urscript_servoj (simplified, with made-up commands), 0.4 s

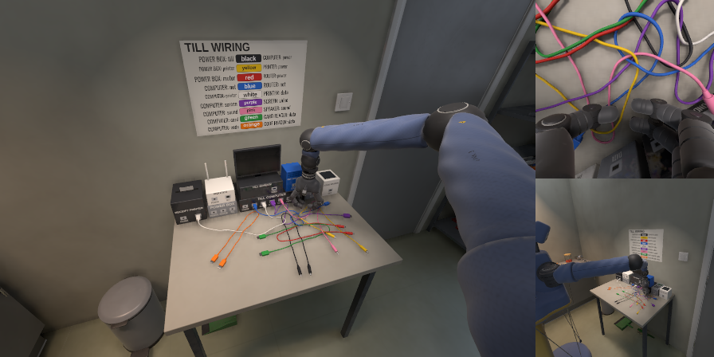R joints 100 45 -120 82 -68 8 78, 868 -445 819, 3 -3 -100, 66 76 0, 16, tips 0 -20 158, 15 18 160, -15 18 160. Torso joints 663. Base. Head -17 32. Camera 143 -33 1500, 81 -24 -54, -29 -96 0
servoj([1.7501, 0.7803, -2.0888, 1.4237, -1.1928, 0.1357, 1.3596])
rq_move(228)
set_thumb([0.000, -0.020, 0.158])
set_index([0.015, 0.018, 0.160])
set_middle([-0.015, 0.018, 0.160])
set_torso([0.663])
set_base([0.000, 0.000, 0.0000])
set_head([-0.2960, 0.5608])

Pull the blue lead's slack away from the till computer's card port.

servoj([1.7472, 0.7806, -2.0833, 1.4262, -1.1976, 0.1337, 1.3876])
rq_move(225)
set_thumb([0.000, -0.021, 0.158])
set_index([0.015, 0.020, 0.160])
set_middle([-0.015, 0.020, 0.160])
set_base([0.000, 0.000, -0.0001])
